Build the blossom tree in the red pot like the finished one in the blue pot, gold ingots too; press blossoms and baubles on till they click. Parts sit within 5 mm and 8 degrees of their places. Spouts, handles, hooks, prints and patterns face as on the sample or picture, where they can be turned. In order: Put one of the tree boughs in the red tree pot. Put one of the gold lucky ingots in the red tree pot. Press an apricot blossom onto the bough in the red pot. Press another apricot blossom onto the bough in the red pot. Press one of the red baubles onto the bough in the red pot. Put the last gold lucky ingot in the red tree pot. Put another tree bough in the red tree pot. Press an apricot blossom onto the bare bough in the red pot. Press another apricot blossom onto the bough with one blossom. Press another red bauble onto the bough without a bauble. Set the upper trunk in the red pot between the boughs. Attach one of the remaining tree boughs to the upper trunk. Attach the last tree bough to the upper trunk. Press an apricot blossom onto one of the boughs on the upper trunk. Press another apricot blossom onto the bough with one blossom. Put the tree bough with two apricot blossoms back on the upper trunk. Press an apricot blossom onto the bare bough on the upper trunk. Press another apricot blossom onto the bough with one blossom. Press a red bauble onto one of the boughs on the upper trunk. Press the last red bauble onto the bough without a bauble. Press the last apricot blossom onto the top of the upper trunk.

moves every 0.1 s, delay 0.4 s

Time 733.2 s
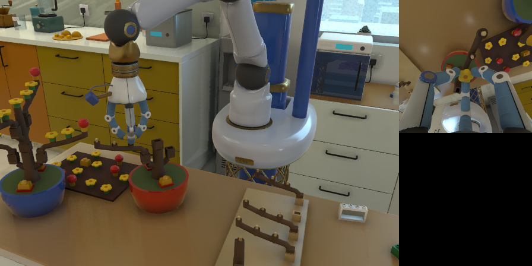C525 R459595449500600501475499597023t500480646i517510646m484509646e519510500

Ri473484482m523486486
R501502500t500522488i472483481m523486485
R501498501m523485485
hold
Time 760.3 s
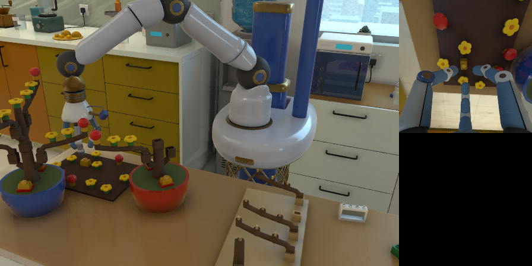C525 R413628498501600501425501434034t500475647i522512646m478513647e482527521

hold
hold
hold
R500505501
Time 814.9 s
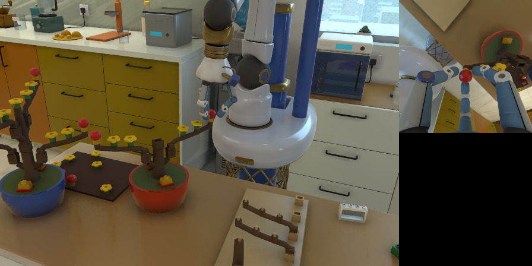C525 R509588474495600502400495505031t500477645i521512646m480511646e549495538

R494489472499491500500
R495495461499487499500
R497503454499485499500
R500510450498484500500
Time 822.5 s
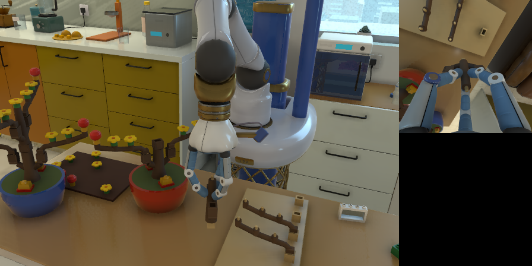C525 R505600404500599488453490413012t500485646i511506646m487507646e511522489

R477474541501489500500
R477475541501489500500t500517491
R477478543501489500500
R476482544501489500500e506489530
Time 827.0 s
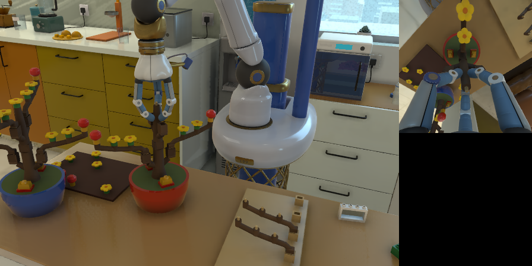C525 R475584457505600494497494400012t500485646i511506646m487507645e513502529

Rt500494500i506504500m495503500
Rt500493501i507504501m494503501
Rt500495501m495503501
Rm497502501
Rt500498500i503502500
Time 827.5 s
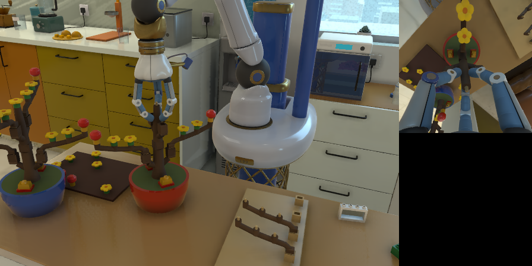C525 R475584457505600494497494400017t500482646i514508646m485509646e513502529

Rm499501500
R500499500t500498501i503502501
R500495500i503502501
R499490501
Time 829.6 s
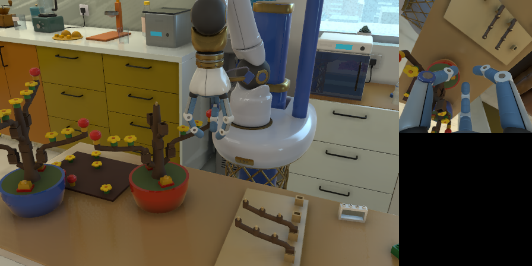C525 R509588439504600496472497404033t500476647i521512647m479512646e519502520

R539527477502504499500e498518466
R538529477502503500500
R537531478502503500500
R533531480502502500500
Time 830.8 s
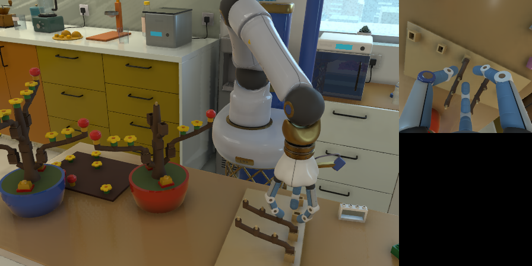C525 R553624415504600505458506409033t500476647i521512647m479513646e524524480

hold
R500500500
hold
hold
R500506500
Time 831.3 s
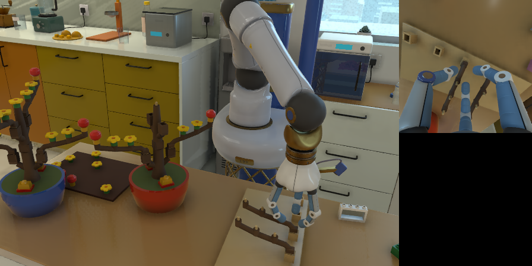C525 R553626414504600505458506409033t500476647i521512647m479513646e525525479

R500512501
R501515501
R501515501
R500512500
R500507501
R500503501
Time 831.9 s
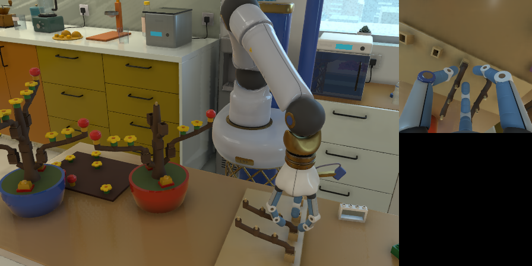C525 R553630414504600505458506409033t500476647i521512647m479513646e525526478

R500501500
hold
hold
R500500501500508501500t500504500i497499500m502499500e500499501
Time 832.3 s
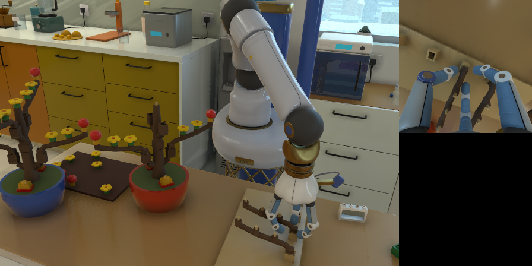C525 R553634415504600505458506409033t500476647i521512647m479513646e525529476

R500500502500515501500t500509500i492496500m507496500
R500500501500511501500t500512500i490494500m510494501
Rt500506500i495497500m509495500
Rt500500499i495497499m505497499
Rt500508496i494496496m507495495
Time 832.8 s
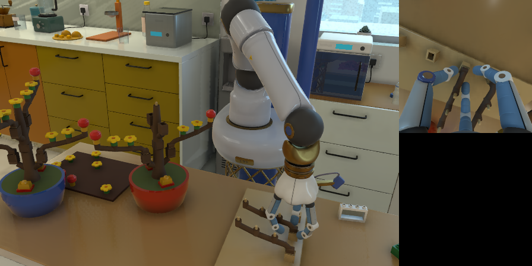C525 R553634415504600504454506411032t500476647i521512647m479512646e525529476

Rt500517492i483490490m516490489
R500499500500500499500t500524488i477487483m523486483
R499498500499499496500t500523488i478486484
R499497500498498494500t500521488i480486485m518487487
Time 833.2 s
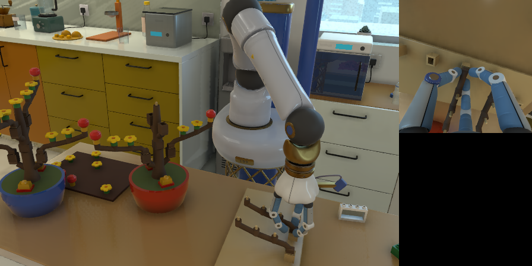C525 R553634415503600504446505416017t500483648i514508647m486509648e526528477

R499494501498499495500t500520489i482485486m515487489
R499492501t500519489m514488489
R500491500t500519490i483485487m514488490
R500492500i484485487m513488490
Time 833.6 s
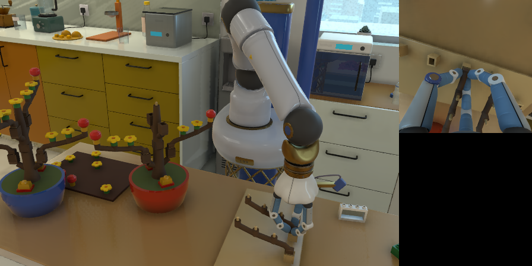C525 R553634415506600504446506416009t500486647i509508645m492507644e524528477

hold
Rt500518490i485485488m513489491
hold
hold
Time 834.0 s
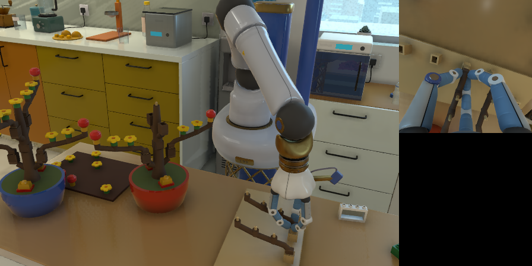C525 R553631415510599502447507415008t500486647i509508645m492507644e522526479

R500495500
R499490501i486484488m512489491
R493486505500501500500
R486483510500502500500
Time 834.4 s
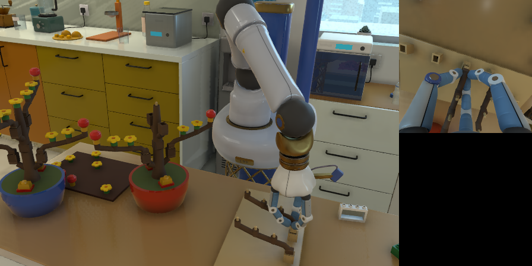C525 R553630415510599502447507415009t500485647i509508645m492507644e522526479

R477478515500504500500
R471474519501505500500m511489492
R467471522501506500500
R465470524501507500500i487483488e492479534
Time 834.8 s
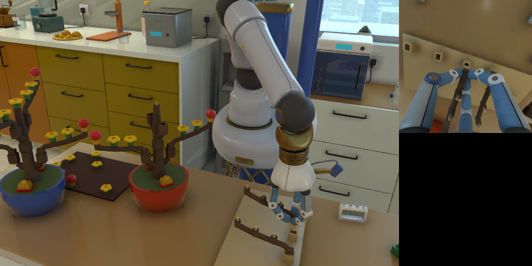C525 R552627416510599502447507416009t500485647i509508645m492507644e522524482

R465469525501508501500e495480535
R465469525501509501500
R466469526501509500500
R466470526501509500500t500519489m510490493
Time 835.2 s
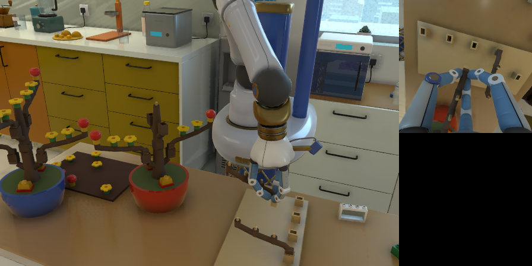C525 R540616423510599501441507420009t500485647i509508645m492507644e518515493

R467471528501510500500
R467471529501510500500
R468471531501510500500
R468472531501510500500
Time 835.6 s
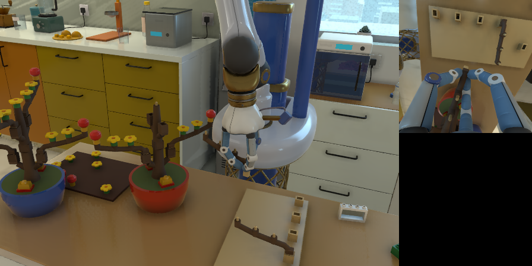C525 R525602434510600500431507428009t500485647i509507645m492507644e518506509

R468472531501511501500t500520489i486482488
R466472530501511501500
R465473528500511500500
R463474527500511500500
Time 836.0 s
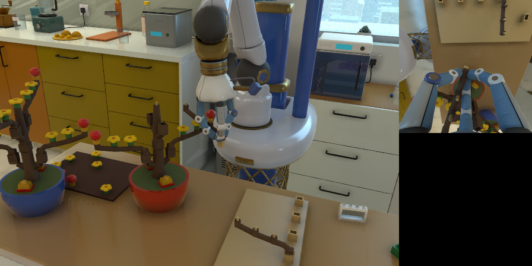C525 R510590446510599499421507439009t500485646i509507645m492507644e524500522

R461477524501510500500
R461482519501510500500
R461492512501509500500i487482488m509490494
R465502505500507500500
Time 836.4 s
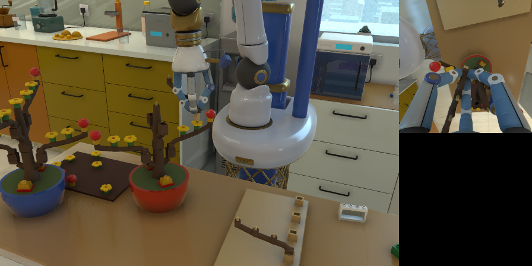C525 R496578459509599497412507453009t500485646i509507645m492507644e531497529

R472511498500506500500e474507497
R480515494500505500500m507491495
R489514495
R497510497500501501500i488481488m506491495
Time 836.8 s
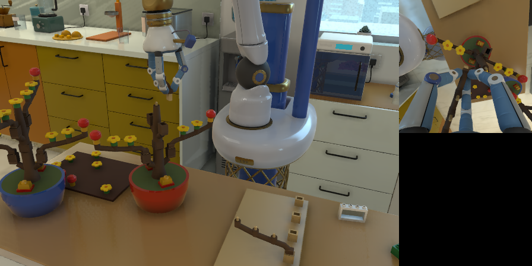C525 R479570467509599496406507467008t500485646i509507645m492507644e527498530

R500505499t500519489
Ri489482489m506491495
hold
hold
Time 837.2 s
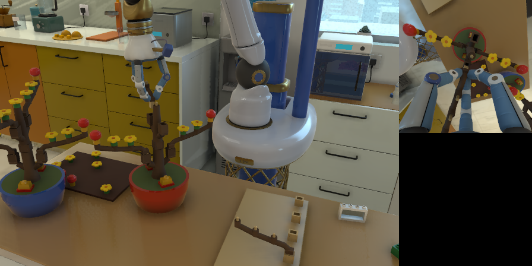C525 R469575466510599495404508473008t500485647i509507645m492507645e518501529

hold
R499502500501496499500
R498504499502493499500
R498506499
R500507499
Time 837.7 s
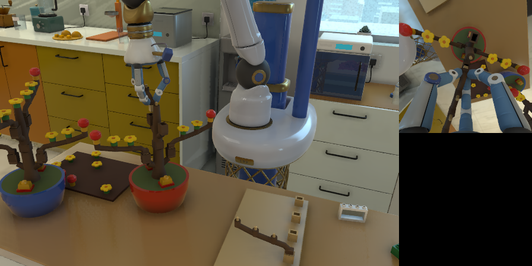C525 R469577466509599495404507474009t500485647i510507645m492507645e518501529

R500507500
R500508500
R500508500
R500508501
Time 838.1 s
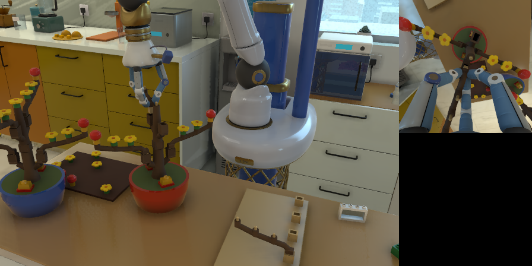C525 R469578465510599497406509468009t500485647i510507645m492507645e515502528

R499508502499500499500t501520488i488482488m505491495
R499507502497500498500
R499505502497500498500
R499504501498500499500t501522487i487481487m507490494
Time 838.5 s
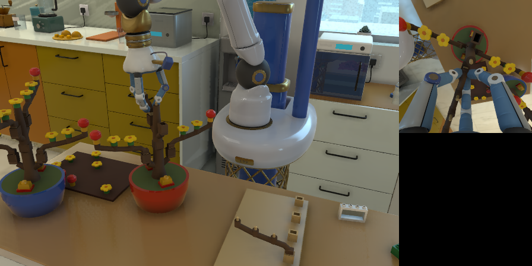C525 R469582465510599497406509468009t500485647i510507645m492507645e515502527

R499502500t501524486i484480485m510489493
R500500500t501526485i483479484m511488492
R500499500t501526485i482479483m511488491
Rt501526485i483478483
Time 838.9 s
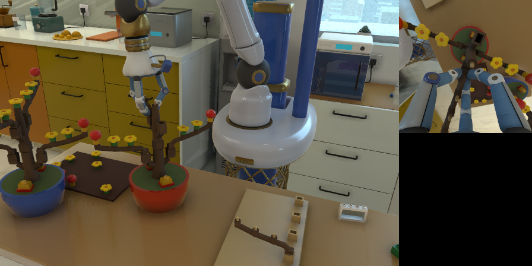C525 R469584466512599494406510468009t500485646i509507645m492506645e514502528

hold
Rt501525485m510489492
Rt501525485i484479484m509489493
hold
hold
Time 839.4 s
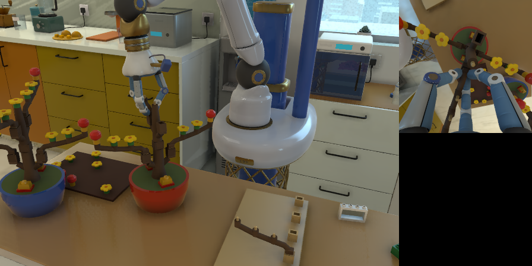C525 R468584466512599494406510467008t500485646i509506645m492506645e514502528

Rt501521488i486481487m508492494
Rt500509496i494493496m503496498
Rt500499500i501500500m499500500
Rt500499500i501501500m499500500
Rt500498500i501501500m498501500
Ri502501500m498501500
Rt500496500i505502500m495502500
Rt500492500i510504501m490504501
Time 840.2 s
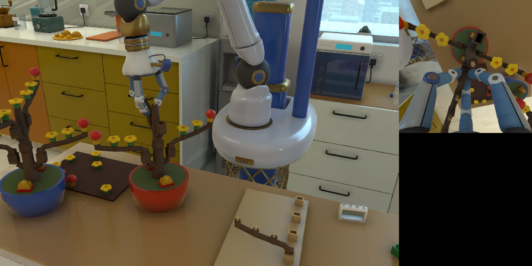C525 R468584466512599494406510467011t500483647i510507645m491507645e514502528

Rm490504501
Rt500497500
Ri503501501m496502501
R500500500500497500500
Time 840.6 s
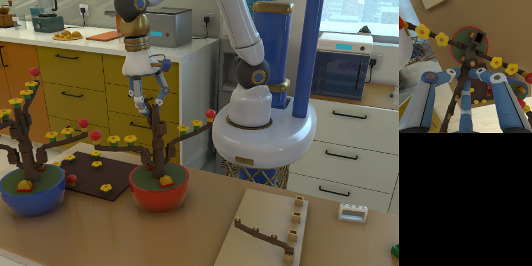C525 R468584466512599494406510467017t500480647i513509645m488509645e514502528

R499499500499494500500
R499498500499491500500
R500498499499490501500
R499495499499493501500
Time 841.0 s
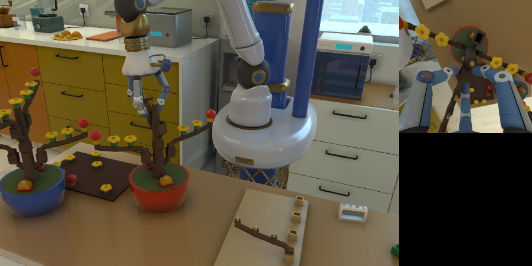C525 R468584466512599494406510467032t500475647i521512646m480512646e514502528

R499491500
R498483501
R498476501
R504472496500501500500
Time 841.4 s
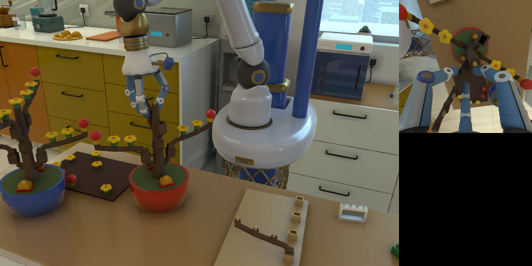C525 R468584466513599494411509456033t500475647i521512647m479512647e514502528

R513472489500502500500
R525477479501502501500
R534485472501503501500
R537497470500503501500
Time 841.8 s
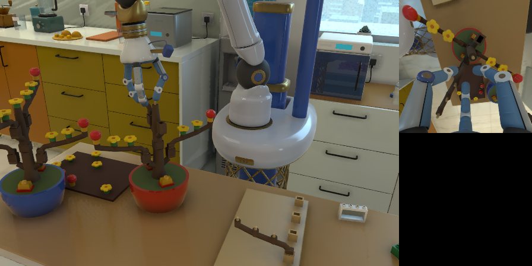C525 R467575466512599494411508454033t500475647i521512647m479512647e515502529

R538509470500503501500
R538519470500504501500
R537525471500504500500e499502490
R535526473500503501500e496504489
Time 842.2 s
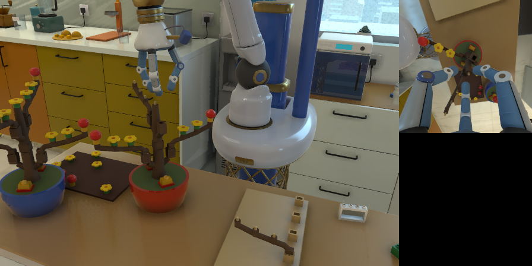C525 R479567456511599494410507458033t500475647i521512647m479512647e520500527

R534526473500503501500
R535527471500503501500
R534527471500503501500
R534527472499502501500
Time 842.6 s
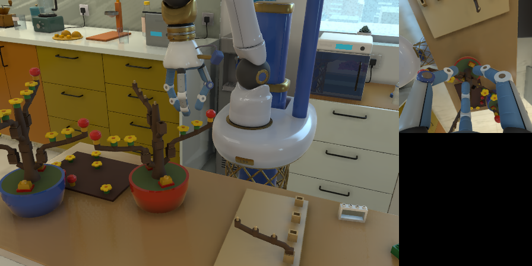C525 R496575444509599494407506463033t500475647i521512647m479512647e522501523

R534527472499502501500
R534527471499502501500
R534527471500502501500
R533527472500502502500
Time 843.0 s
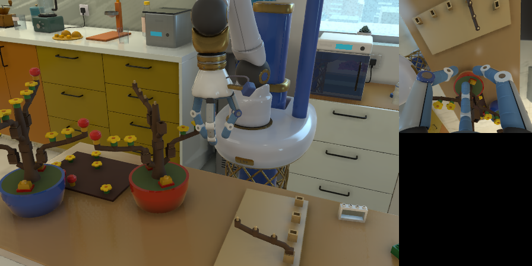C525 R511587432506600495406504467033t500475647i521512647m479512647e520504514

R533528472499502502500
R532529473499502501500
R532530474499502501500e507522468
R530530475
